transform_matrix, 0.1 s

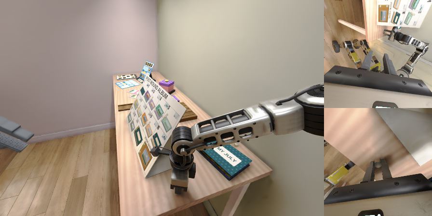R 393 -90 814, 0 0 -100, 96 -27 0, 19. L 380 277 1067, -4 -73 -68, -3 -68 74, 30. Base. Camera 130 -9 1276, 87 -8 -49, -9 -100 0
right matrix: 0.272 0.962 0.001 0.393 0.962 -0.272 -0.001 -0.090 0.000 0.001 -1.000 0.814; gripper: 0.019
left matrix: 0.999 -0.026 -0.038 0.380 -0.045 -0.677 -0.735 0.277 -0.006 0.736 -0.677 1.067; gripper: 0.030
base: 0.000 0.000 0.000

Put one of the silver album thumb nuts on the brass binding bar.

right matrix: 0.247 0.969 0.001 0.393 0.969 -0.247 0.000 -0.098 0.000 0.001 -1.000 0.821; gripper: 0.000
